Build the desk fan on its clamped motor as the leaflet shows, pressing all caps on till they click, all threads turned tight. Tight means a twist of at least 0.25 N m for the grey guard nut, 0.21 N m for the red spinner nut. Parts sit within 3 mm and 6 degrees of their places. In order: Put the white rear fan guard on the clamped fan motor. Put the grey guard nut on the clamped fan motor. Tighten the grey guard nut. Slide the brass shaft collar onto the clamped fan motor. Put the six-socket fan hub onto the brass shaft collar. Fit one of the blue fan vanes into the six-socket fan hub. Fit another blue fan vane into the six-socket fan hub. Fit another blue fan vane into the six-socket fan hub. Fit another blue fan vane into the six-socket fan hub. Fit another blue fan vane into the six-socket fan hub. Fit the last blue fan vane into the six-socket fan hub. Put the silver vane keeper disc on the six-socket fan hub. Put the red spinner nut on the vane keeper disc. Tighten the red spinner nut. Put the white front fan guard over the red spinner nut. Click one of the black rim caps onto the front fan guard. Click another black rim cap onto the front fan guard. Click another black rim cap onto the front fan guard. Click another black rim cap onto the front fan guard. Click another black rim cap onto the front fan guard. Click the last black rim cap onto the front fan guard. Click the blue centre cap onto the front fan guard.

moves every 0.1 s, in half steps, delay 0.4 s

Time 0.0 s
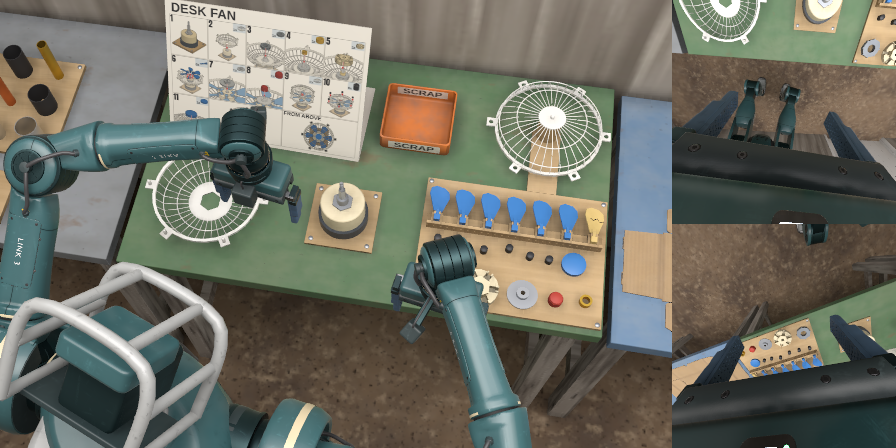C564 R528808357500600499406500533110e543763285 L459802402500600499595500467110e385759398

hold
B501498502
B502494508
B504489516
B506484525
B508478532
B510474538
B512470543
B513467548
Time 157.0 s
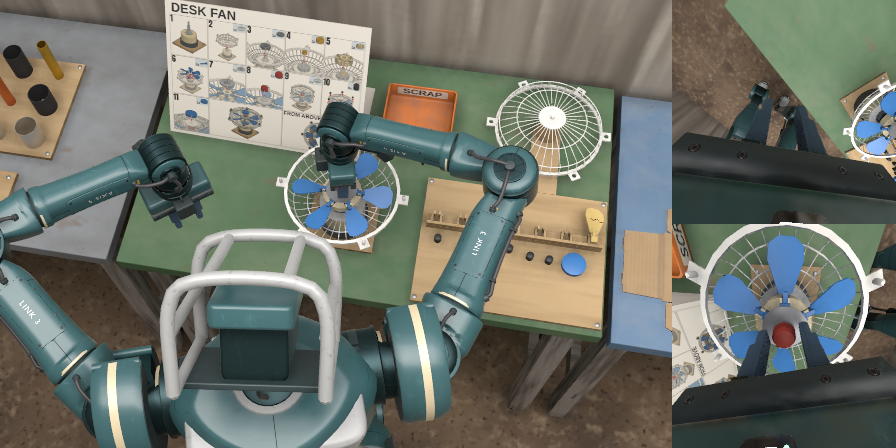C564 R490854440500600501527501404038e558792409 L422836413499600500588501548029e359774372

R500500500501388498500
R500500500500388500500
R502500499500388500500
R500500500499390498500
R500500500499390498500
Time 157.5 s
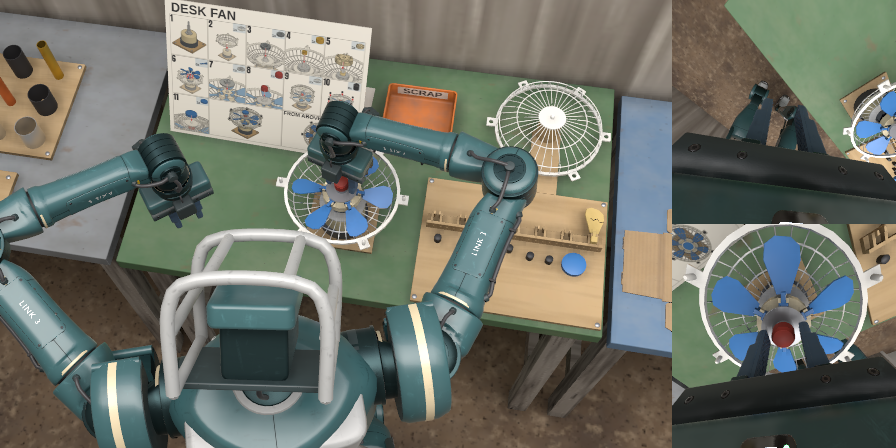C564 R490854440500600500596500473038e558793409 L422836413499600500588501548029e359774372

R498500501500388500500e500498500
R500500500500388500500
R500500500501388498500
R500500500501390498500
R500500500499390498500
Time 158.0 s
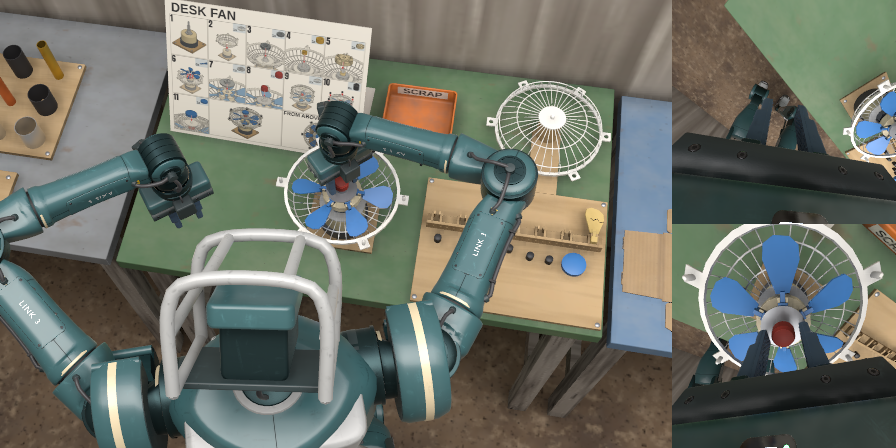C564 R490854440500600500572500569038e558794409 L422836413499600500588501548029e359774372

R502500499499390498500
R500500500500388500500
R500500500500388500500e498500501
R500500500499388498500
R500500500499388498500
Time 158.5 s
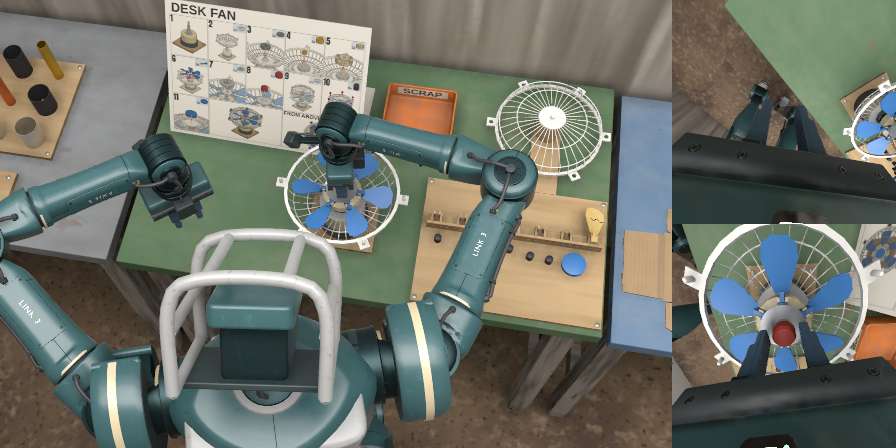C564 R490854440501600501478499598038e558796409 L422836413499600500588501548029e359774372

R500500500499388498500
R500500500499390498500
R500500500499390498500
R500500500499388498500e500498500
R500500500499388498500
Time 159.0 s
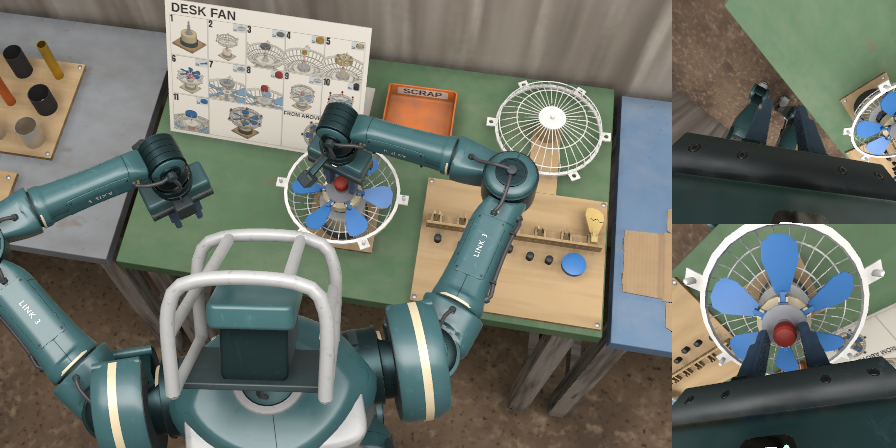C564 R490854440501600501405500530038e558797409 L422836413499600500588501548029e359774372

R498500501500390500500
R498502501500396500500
R500500500500434500500
hold
hold
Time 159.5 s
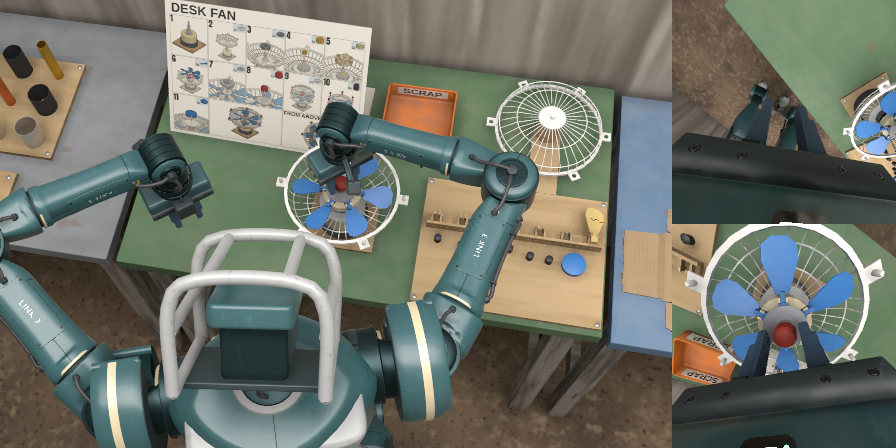C564 R490854440500600501425501434038e559797409 L422836413499600500588501548029e359774372

hold
R500500500500500500462
hold
hold
hold
R500500500500524500500
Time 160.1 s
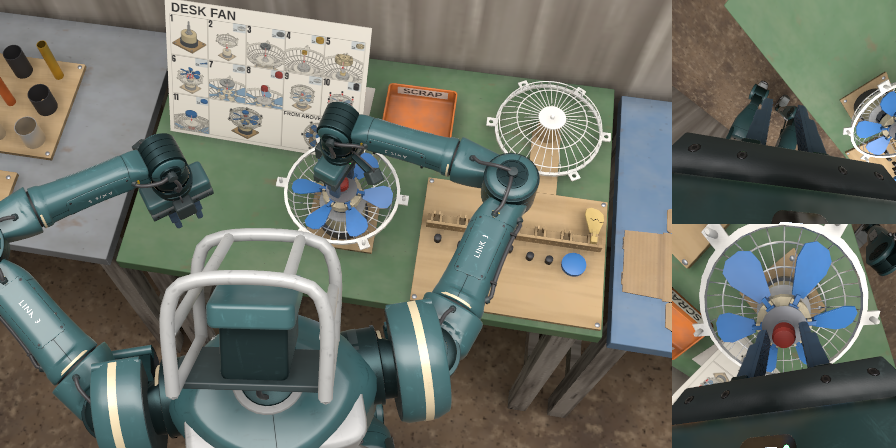C564 R490854440500600501447501415037e559798409 L422836413499600500588501548029e359774372

R500500500500568500500
R500500500500600500500e496492501
R500500500498610501500
R500500500499612502500
R500500500499612502500
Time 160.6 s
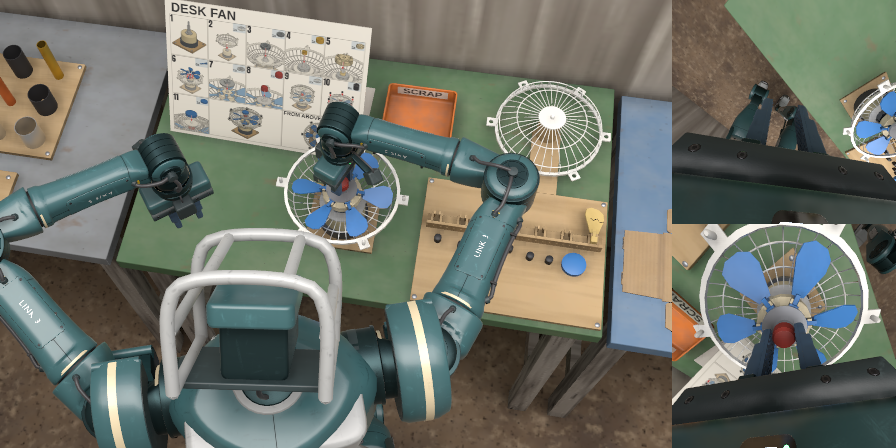C564 R490854440500600501436501423027e559798409 L422836413499600500588501548029e359774372

R502500499499612502500e500496500
R502500499499612502500
R502500499501612502500
R502500499501612502500e505494496
R502500499501612502500
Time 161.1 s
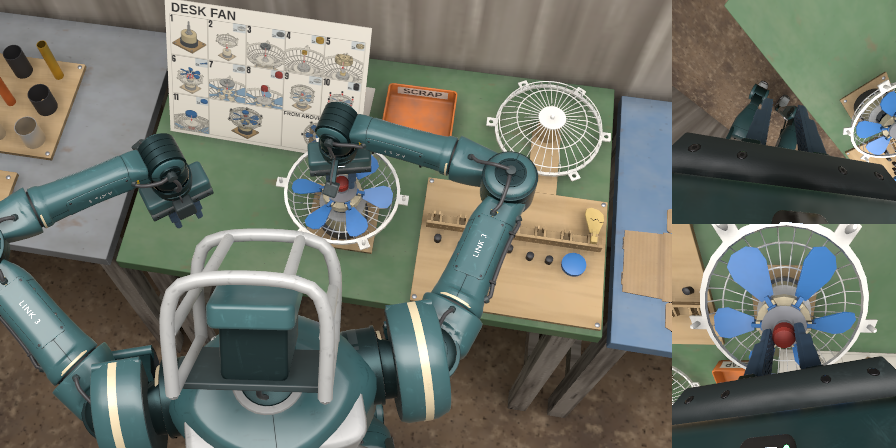C564 R490854440501600500401501514027e558797409 L422836413499600500588501548029e359774372

R502500499501612502500
R502500499501610502500
R502500499501610502500e507492496
R504500499501612502500
R504500499499612502500
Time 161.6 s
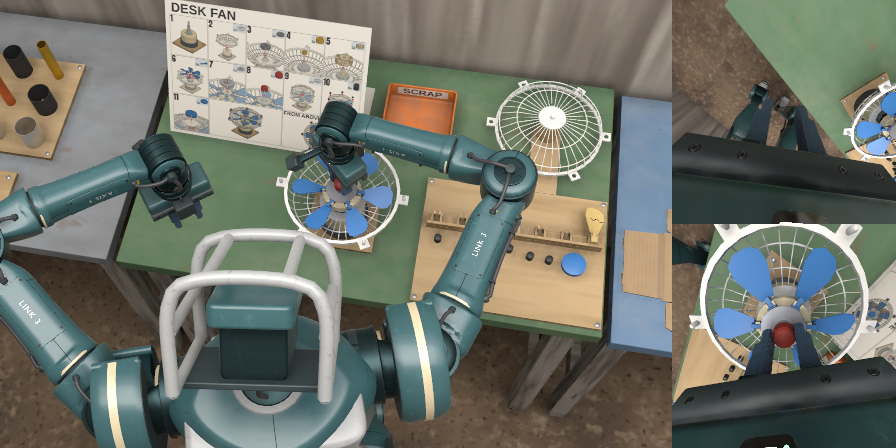C564 R490854440500600500462500592027e558796409 L422836413499600500588501548029e359774372

R504500499499612502500
R504500499499612502500
R503500497498612501500e501488498
R501500498498612501500
R501500498499612502500
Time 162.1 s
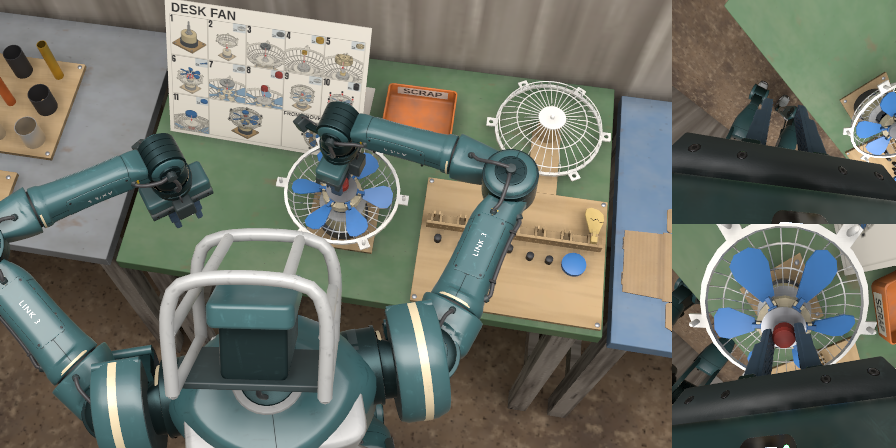C564 R490854440499600501559500580027e559795409 L422836413499600500588501548029e359774372

R501500498499612502500
R501500498497610503500
R501500498499610504500
R501500498499612504500e503488497
R501500498499612502500
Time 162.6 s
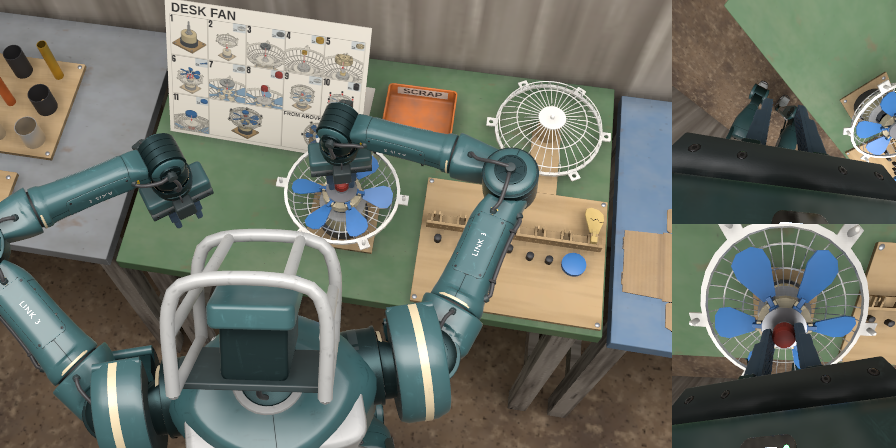C564 R490854440500600502599501490027e558793409 L422836413499600500588501548029e359774372

R501500498499612502500
R501500498499612502500
R499500498501586502500
R500500500500542500500
R500500500500512500500
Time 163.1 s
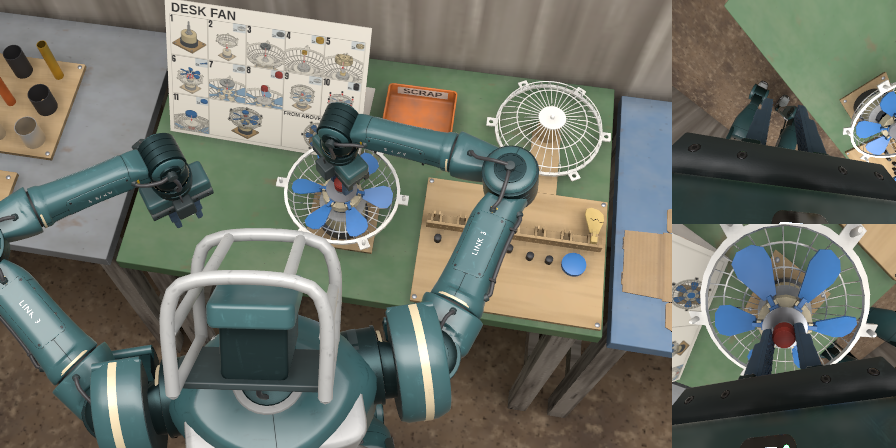C564 R490854440500600502542501409027e558791409 L422836413499600500588501548029e359774372

hold
hold
R500500500500500500511
hold
hold
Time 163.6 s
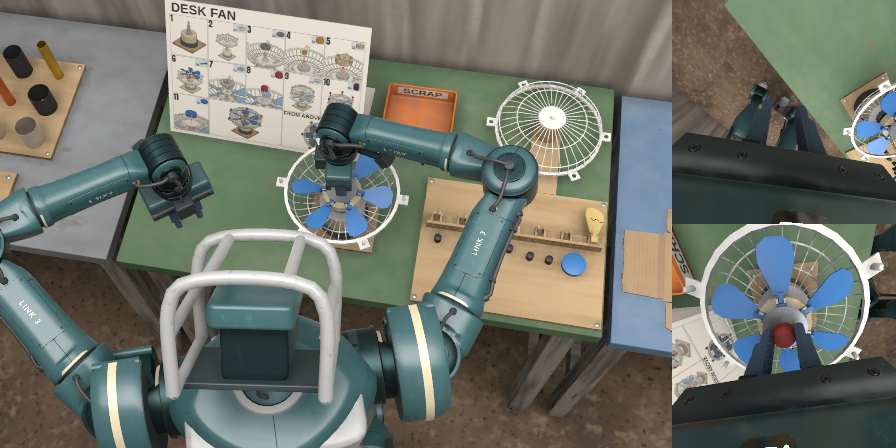C564 R490854440500600502493502400027e558791409 L422836413499600500588501548029e359774372

hold
R500500500500476500500
R500500500500432500500
R502500499499402498500
R502500499499392498500
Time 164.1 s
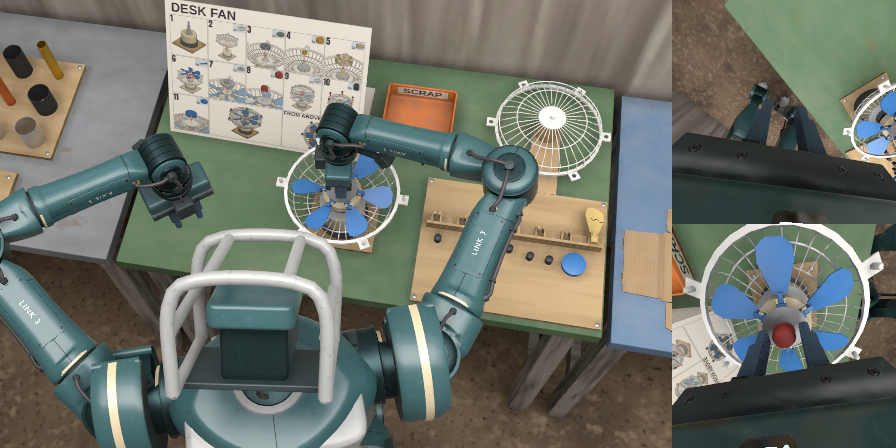C564 R490854440500600502493502400038e558791409 L422836413499600500588501548029e359774372

R500500500501390498500e498500501
R498500501501390498500
R498500501499392498500
R500500500499392498500
R502500499501392498500
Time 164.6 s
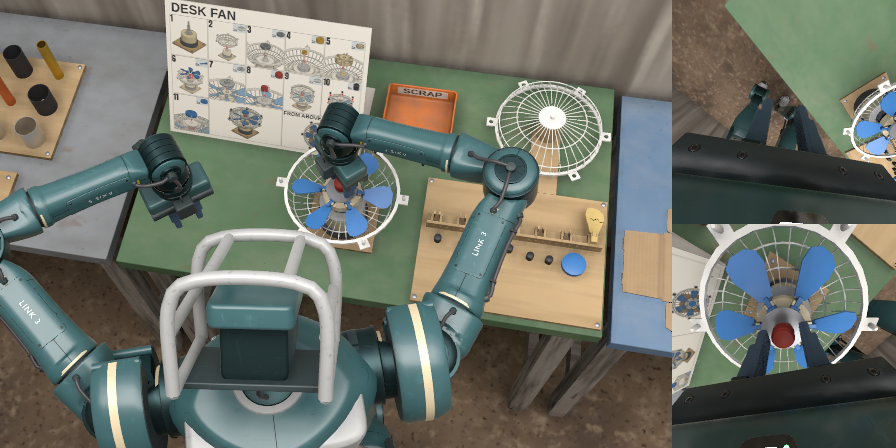C564 R490854440500600501569501428038e558792409 L422836413499600500588501548029e359774372

R500500500501390498500
R500500500499390498500e500498500
R500500500499392498500
R500500500499392498500
R500500500499392498500
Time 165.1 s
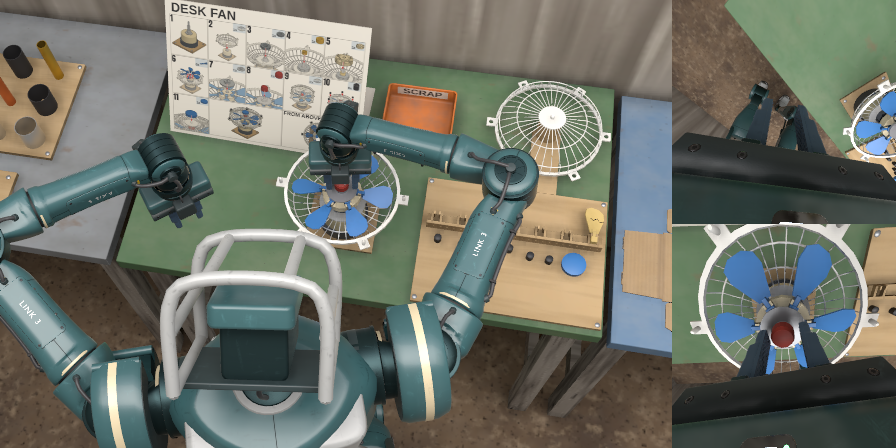C564 R490854440501600502598499520038e558794409 L422836413499600500588501548029e359774372

R500500500502416499500
R500500500502458499500
hold
hold
hold
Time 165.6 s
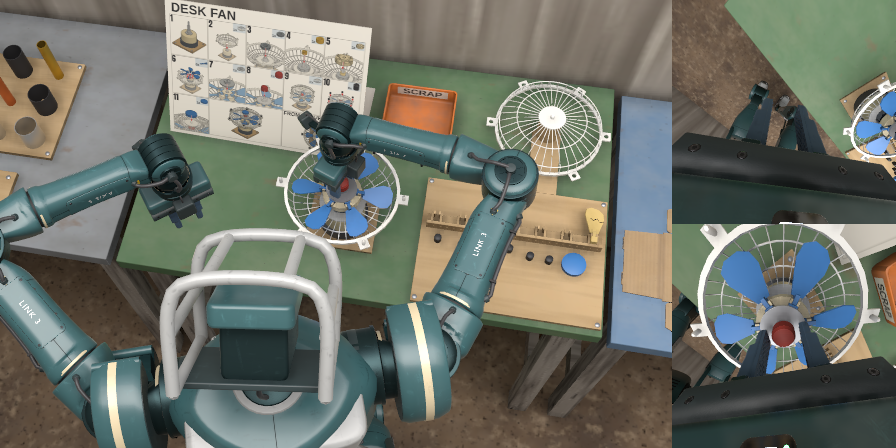C564 R490854440500600502541498591038e558795409 L422836413499600500588501548029e359774372

R500500500498500501462
hold
R500500500500500500500
hold
R500500500500522500500
R500500500501562502500
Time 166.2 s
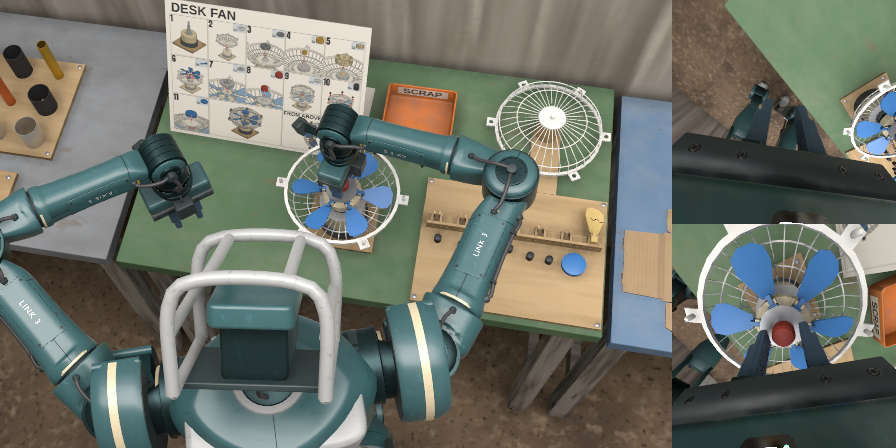C564 R490854440500600501537499593029e558795409 L422836413499600500588501548029e359774372

R500500500501590502500e498494501
R500500500501598502500
R501500502501598502500
R501500502501600504500
R501500502501600504500e501492498
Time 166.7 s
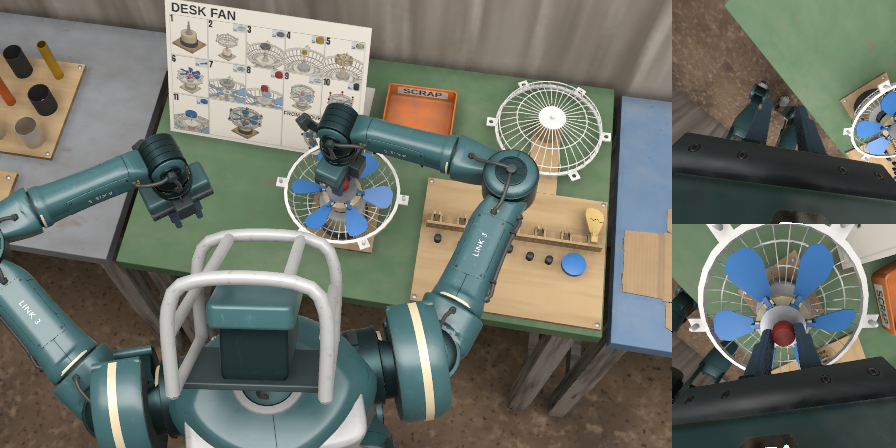C564 R490854440500600501562499578027e558795409 L422836413499600500588501548029e359774372

R501500502501600504500
R501500502501600502500
R502500501501600502500
R503500503501600504500
R503500503501600504500e503490497
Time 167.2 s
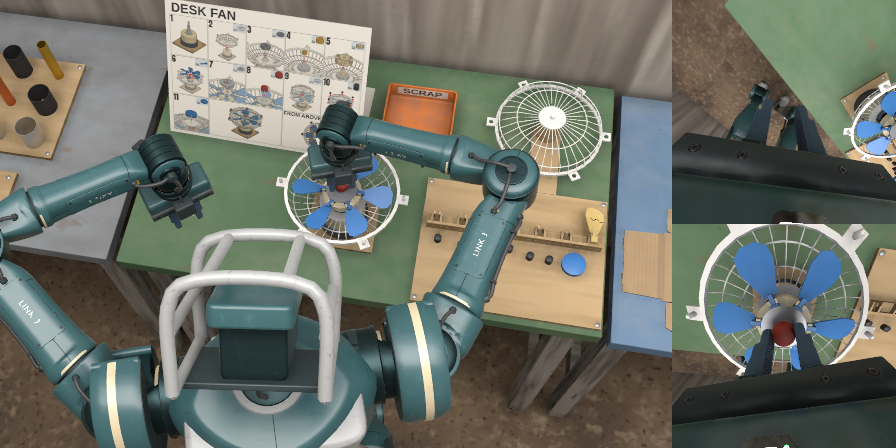C564 R490854440500600502600500498027e558793409 L422836413499600500588501548029e359774372

R502500501501590504500
R502500501501572502500
R502500499501550502500
R500500500501532502500
R499500498501518502500
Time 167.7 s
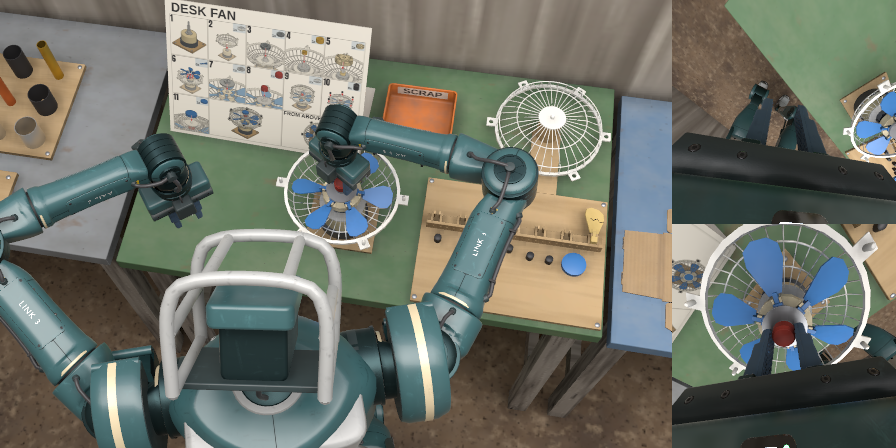C564 R490854440500600503560502420027e558792409 L422836413499600500588501548029e359774372

hold
hold
R499500498500502500511
hold
hold
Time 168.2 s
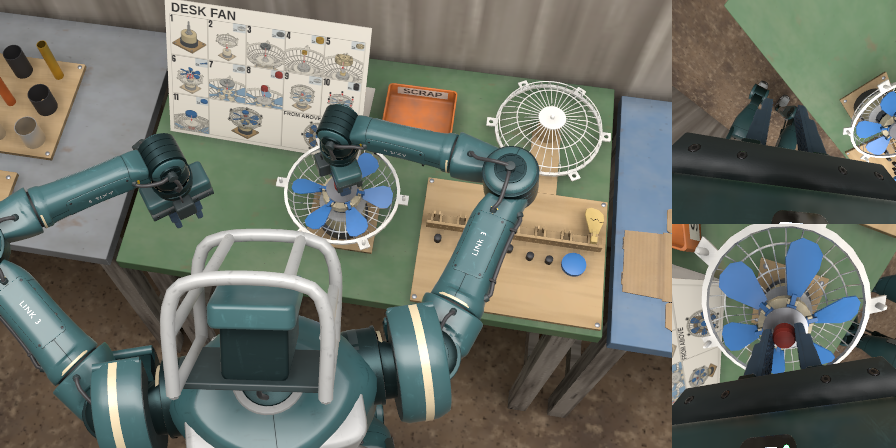C564 R490854440500600503530503405027e558792408 L422836413499600500588501548029e360774372

hold
R501496502
R502476501
R510456505500498500500
R546450522501490496500
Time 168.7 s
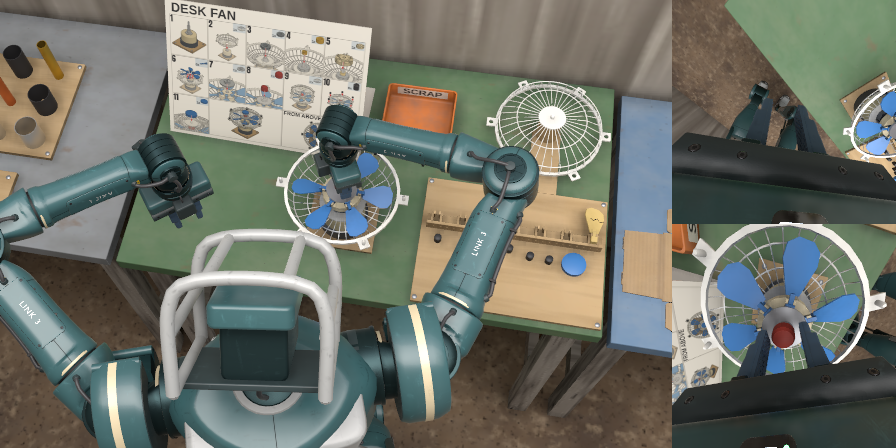C564 R490854440500600503529503404038e558792408 L422836413499600500588501548029e359774372

R587458539504484491500
R610472549504478486500
R617486551504476486500
R618496553504476486500e543498469
R618500553506476486500
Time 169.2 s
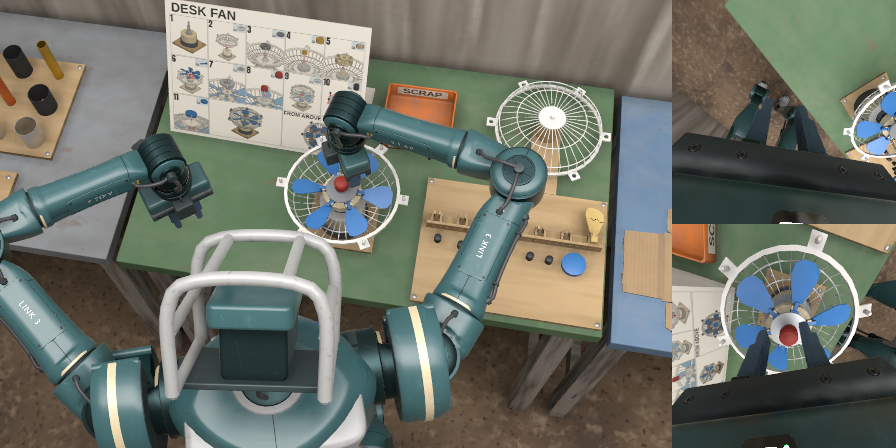C564 R500845445503600504535503406038e563788405 L422836413499600500588500548029e359774372

R618504553508476485500
R618508553509476487500
R618510553509476487500
R618512553509476487500
R616516554509474487500
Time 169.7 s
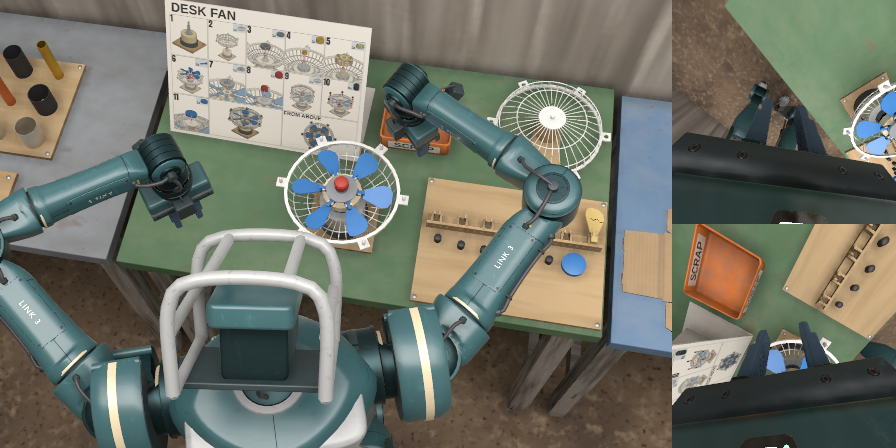C564 R531843459514598511555502417038e574789397 L422836413499600500588500548029e359774372

R614518556511474488500
R614522554511476488500e512510490
R614524554511476488500
R612528555512474490500
R607538552512474490500
